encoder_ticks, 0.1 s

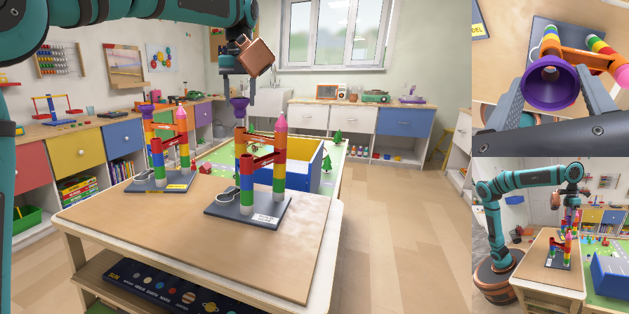R joints -20 10 77 0 93 150, 711 242 1063, -1 0 -100, 77 -64 0, 57. Camera 221 -291 1151, 63 71 -33, 75 -67 -2
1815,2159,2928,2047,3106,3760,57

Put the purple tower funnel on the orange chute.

1816,2159,2939,2047,3096,3760,47
